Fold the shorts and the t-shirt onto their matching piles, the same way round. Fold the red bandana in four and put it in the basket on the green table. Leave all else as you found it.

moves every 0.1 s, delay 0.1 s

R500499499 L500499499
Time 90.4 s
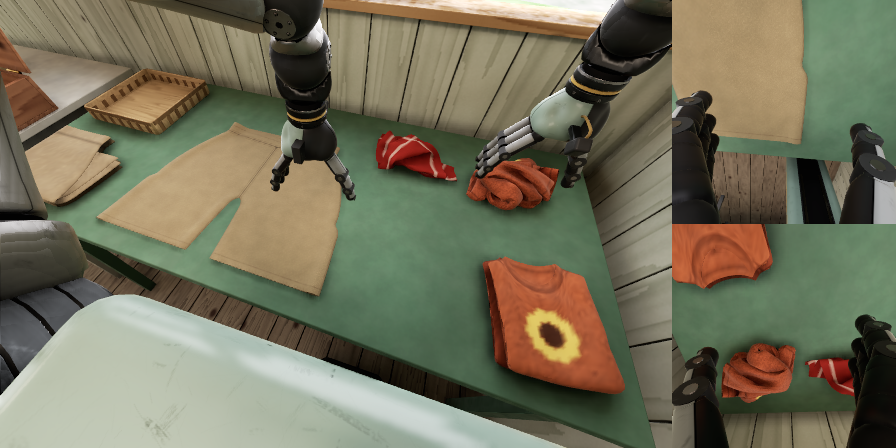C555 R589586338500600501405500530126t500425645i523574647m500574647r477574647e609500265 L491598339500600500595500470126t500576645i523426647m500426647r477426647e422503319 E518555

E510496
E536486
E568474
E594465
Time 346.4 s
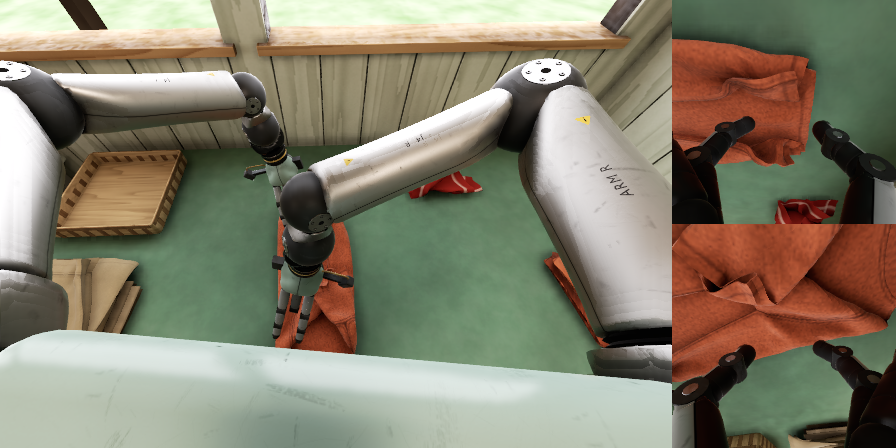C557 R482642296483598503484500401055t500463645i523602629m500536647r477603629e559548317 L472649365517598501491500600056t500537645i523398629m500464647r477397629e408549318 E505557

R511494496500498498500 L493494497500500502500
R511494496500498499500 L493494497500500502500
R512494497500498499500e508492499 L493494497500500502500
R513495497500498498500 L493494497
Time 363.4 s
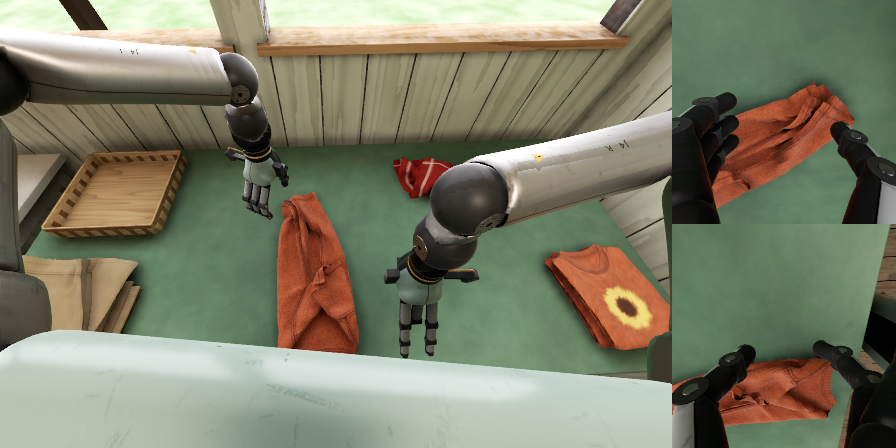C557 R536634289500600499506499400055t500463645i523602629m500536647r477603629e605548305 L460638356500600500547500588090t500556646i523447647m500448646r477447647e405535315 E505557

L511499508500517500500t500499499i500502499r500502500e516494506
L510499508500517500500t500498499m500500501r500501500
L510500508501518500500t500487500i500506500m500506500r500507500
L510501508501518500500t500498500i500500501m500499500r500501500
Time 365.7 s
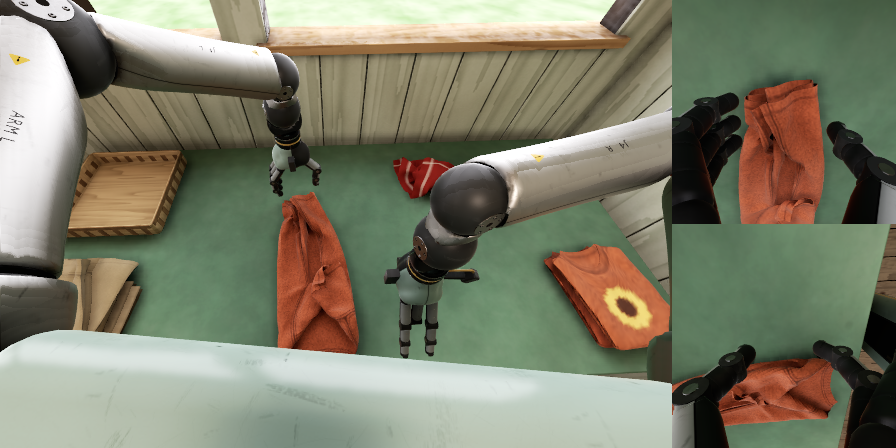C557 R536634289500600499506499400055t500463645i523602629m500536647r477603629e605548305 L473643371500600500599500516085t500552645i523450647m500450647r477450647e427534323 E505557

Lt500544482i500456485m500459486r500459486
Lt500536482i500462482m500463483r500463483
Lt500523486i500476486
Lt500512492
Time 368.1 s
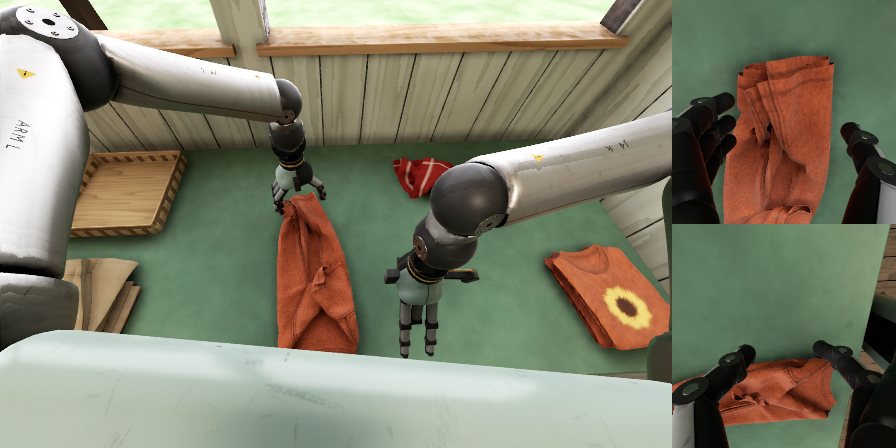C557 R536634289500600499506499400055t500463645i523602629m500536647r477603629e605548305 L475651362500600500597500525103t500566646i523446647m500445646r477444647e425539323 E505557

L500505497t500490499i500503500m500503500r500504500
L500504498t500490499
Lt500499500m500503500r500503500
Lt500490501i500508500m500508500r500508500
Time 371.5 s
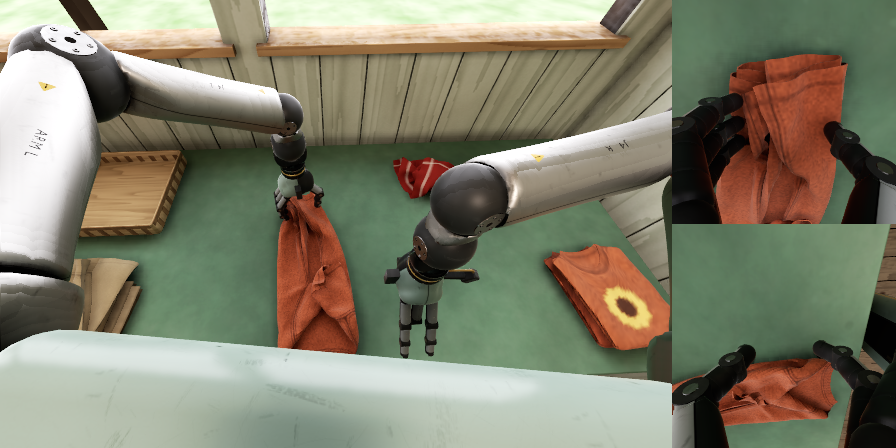C557 R536634289500600499506499400055t500463645i523602629m500536647r477603629e605548305 L475657361500600500597500526077t500549645i523454647m500454646r477453647e426543324 E505557

L500505499
L500504499
L500504499
L499505499
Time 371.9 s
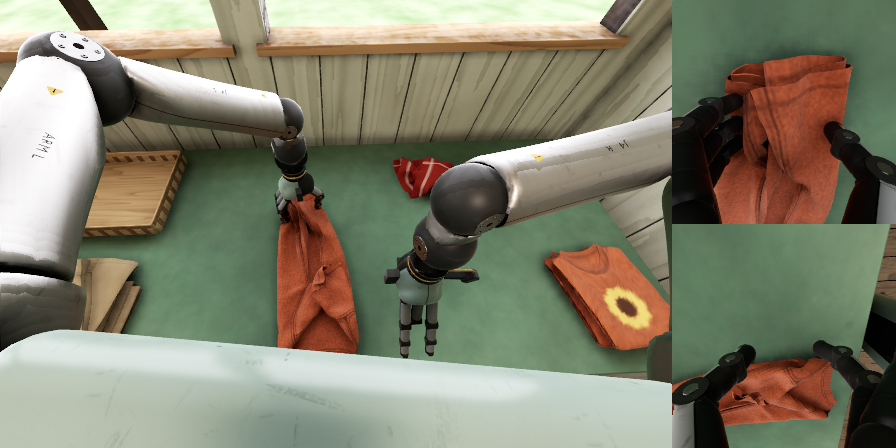C557 R536634289500600499506499400055t500463645i523602629m500536647r477603629e605548305 L475660361500600500597500526077t500549645i523454647m500454646r477453647e426544324 E505557

L499506499
L500506499
L500498499
hold
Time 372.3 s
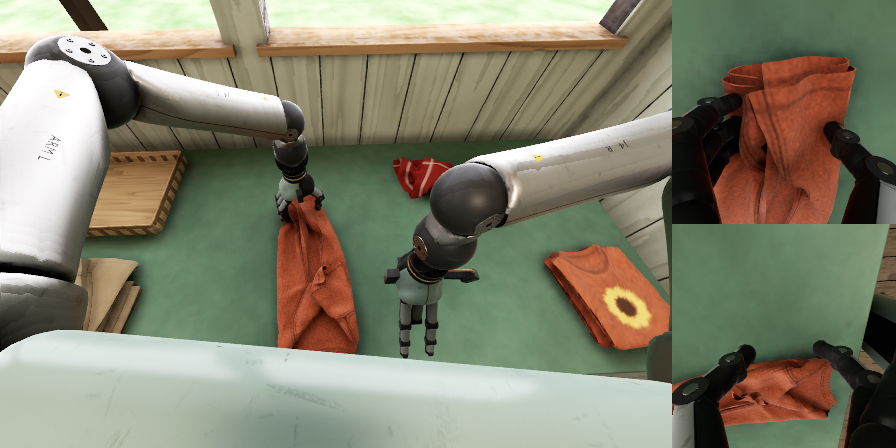C557 R536634289500600499506499400055t500463645i523602629m500536647r477603629e605548305 L475661362499600500597501526078t500548645i523453647m500453646r477453647e427545325 E505557

L499500499
hold
hold
hold
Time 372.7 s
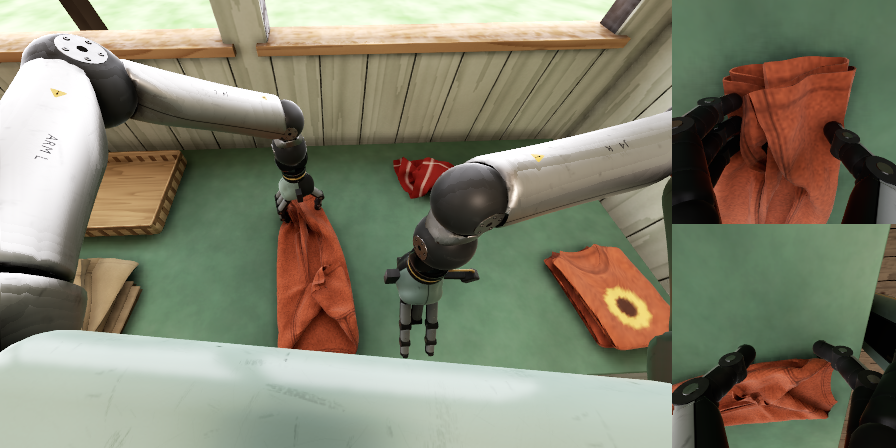C557 R536634289500600499506499400055t500463645i523602629m500536647r477603629e605548305 L475661361500600500597500526078t500548645i523453647m500453646r477453647e426545324 E505557

Lt500503500i500497500m500498500r500497500
L501500499t500507500i500493500m500494500r500493500
L502500499t500512499i500488499m500491500r500488499
L503500500t500516499i500484499m500489500r500484499
L503500500t500520497i500487499m500488500r500482498
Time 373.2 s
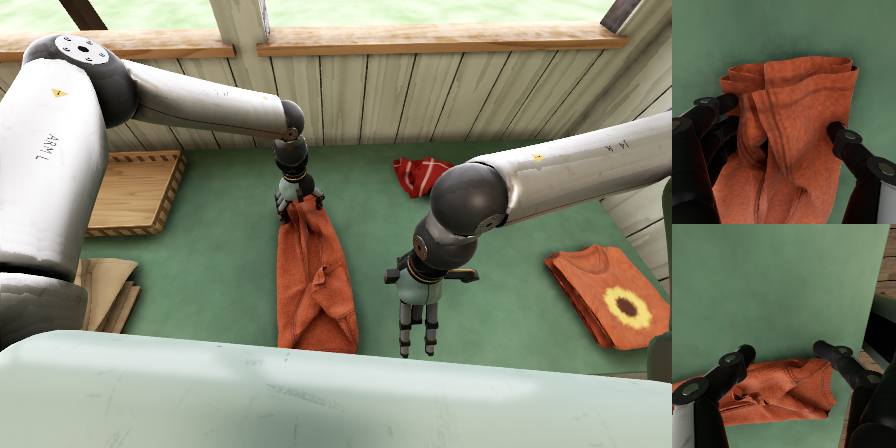C557 R536634289500600499506499400055t500463645i523602629m500536647r477603629e605548305 L476661361500600500597500526087t500553645i523447647m500449647r477448647e427545324 E505557

L503500500t500520497i500490500m500488500r500487499
L503500500t500517496i500492500m500488500r500492500
L502500500t500509500i500492501m500490500r500495501
L502500500i500490499m500489498r500492499
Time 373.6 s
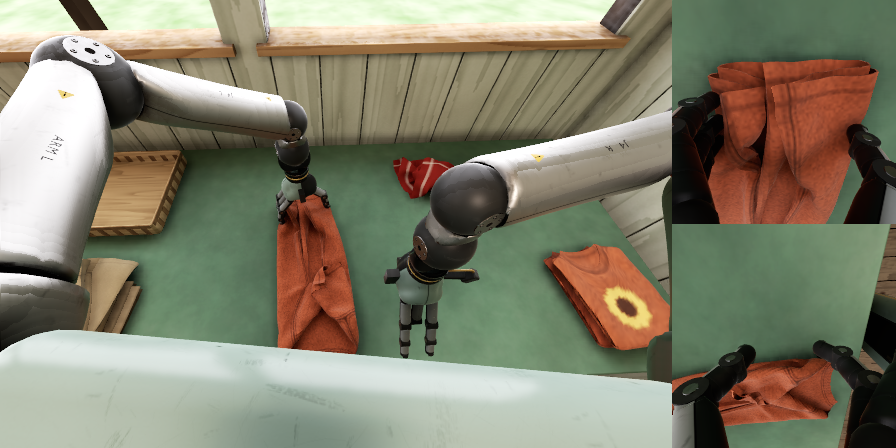C557 R536634289500600499506499400055t500463645i523602629m500536647r477603629e605548305 L477661361500600500597500526122t500574643i523433646m500434647r477430645e428546324 E505557

L503500500t500505499i500489496m500489496r500490497
L503501500t500507497i500490495m500489495r500490495
L503501499
L502501499m500496498
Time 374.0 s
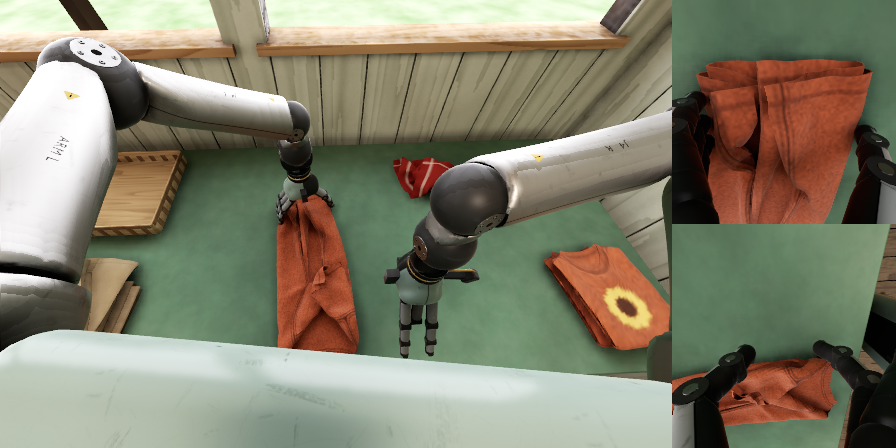C557 R536634289500600499506499400055t500463645i523602629m500536647r477603629e605548305 L478662362500600500597500526126t500580642i523421644m500421644r477421644e429546325 E505557

L502501500i500499499
L503501500
L503501500
L502501500
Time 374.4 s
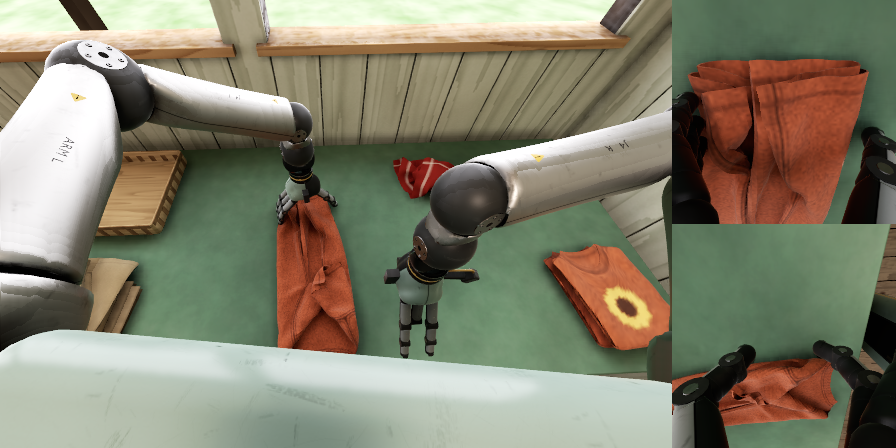C557 R536634289500600499506499400055t500463645i523602629m500536647r477603629e605548305 L479662362500600500597500526126t500585640i523417641m500418642r477417641e431547325 E505557

L502501499
L503501499
L503501500r500501501
L503500500
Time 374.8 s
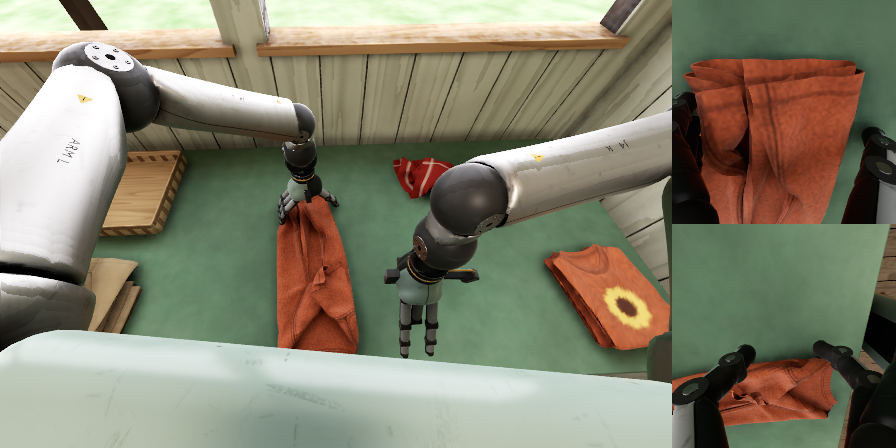C557 R536634289500600499506499400055t500463645i523602629m500536647r477603629e605548305 L480663363499600500597501526126t500585640i523417641m500416641r477416640e432547325 E505557

L503500500
L503501500r500503502
L503500500i500501501
L503500500m500502501
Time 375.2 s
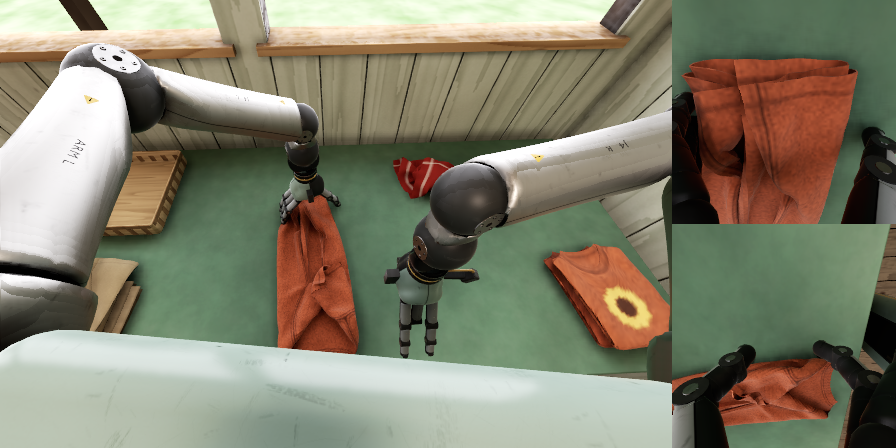C557 R536634289500600499506499400055t500463645i523602629m500536647r477603629e605548305 L481663363499600500597501526126t500585640i523417641m500416641r477415640e433548325 E505557

L503501500r500504502
L503501499m500502501
L502500499m500503501r500505502
Lt500499500i500503502
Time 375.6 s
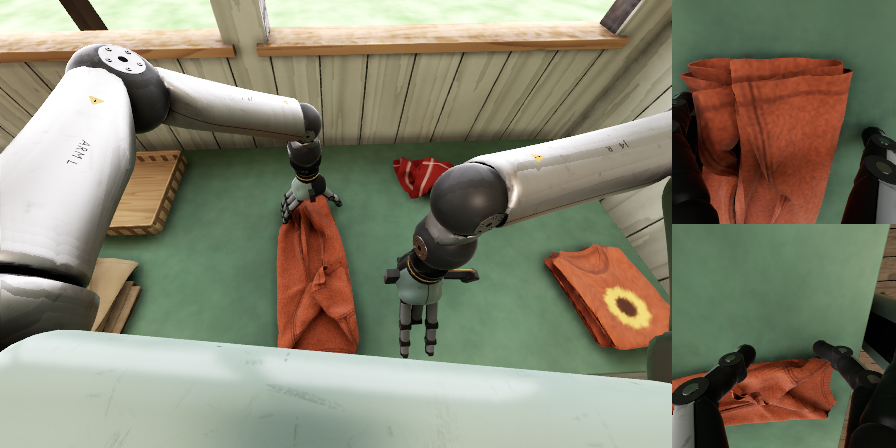C557 R536634289500600499506499400055t500463645i523602629m500536647r477603629e605548305 L483663363499600499597501526126t500585640i523416641m500416641r477416641e435548326 E505557

hold
Lr500504502
hold
Li500503501
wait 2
L500495500m500501500
L500490499m500500501
L500486499i500501500m500499500r500501501
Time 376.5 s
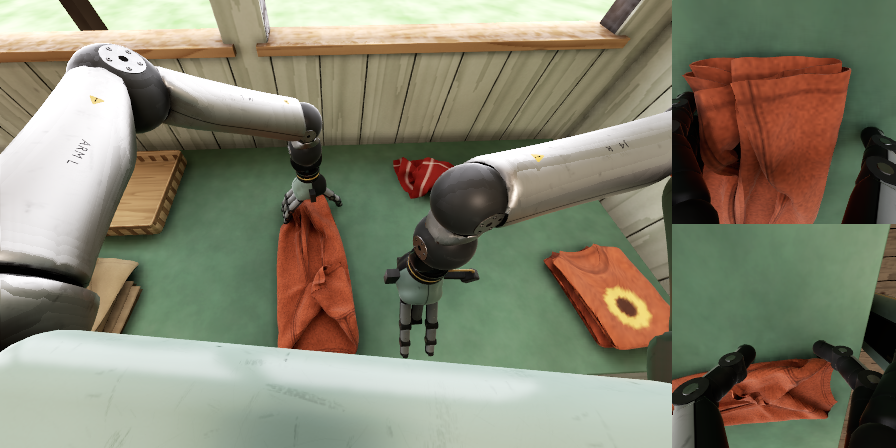C557 R536634289500600499506499400055t500463645i523602629m500536647r477603629e605548305 L483663363499600499597501526126t500584640i523418642m500418642r477418642e435548326 E505557

L500485499i500499499r500498499
L499485499i500498499
L499487499
L499492499r500499499
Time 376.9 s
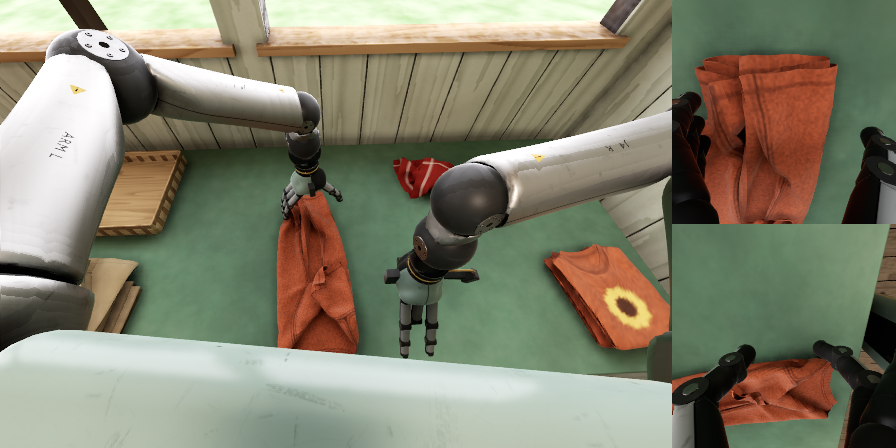C557 R536634289500600499506499400055t500463645i523602629m500536647r477603629e605548305 L483657363500600500597500526126t500584640i523418642m500418642r477418642e433544325 E505557

hold
L500499499
Lr500499500
Li500501501m500502501r500500501
L498499499501501500500t500497502i500505503m500506503r500504502
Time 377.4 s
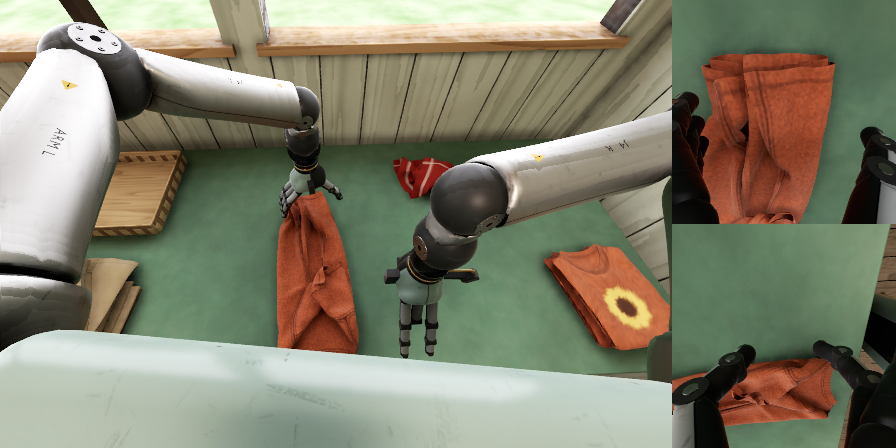C557 R536634289500600499506499400055t500463645i523602629m500536647r477603629e605548305 L483655363500600500597500526126t500584640i523417641m500418642r477417641e432543325 E505557

L496499499t500493505i500508505m500509505r500508505
L495498498500501500500t500490505i500511505m500511504r500511505
L495498498t500489504i500512503m500511502r500511503
L495499498t500489502i500512501m500510501r500512501
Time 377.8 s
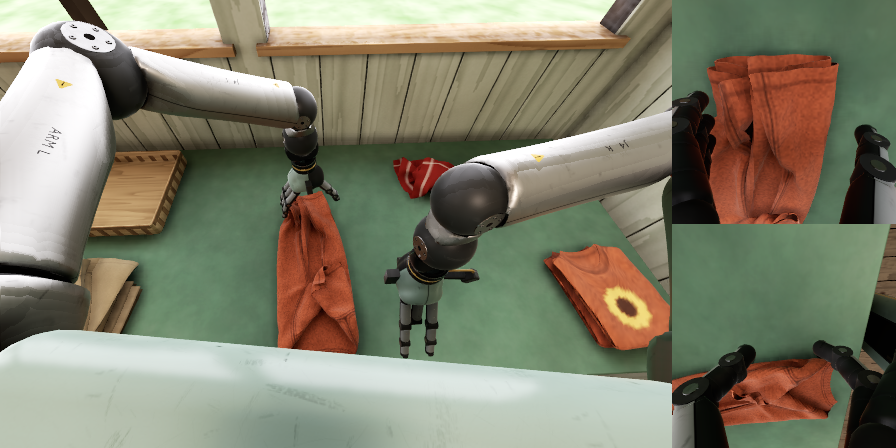C557 R536634289500600499506499400055t500463645i523602629m500536647r477603629e605548305 L482655363500600500597500525126t500580643i523424645m500425646r477423645e431542325 E505557

L496499498500501500500t500494501i500510500m500510500r500510500
L496499499i500509500m500510500r500510500
L495498499t500497500i500510500m500511500r500510500
L495498498t500494500i500511500m500511500r500511500
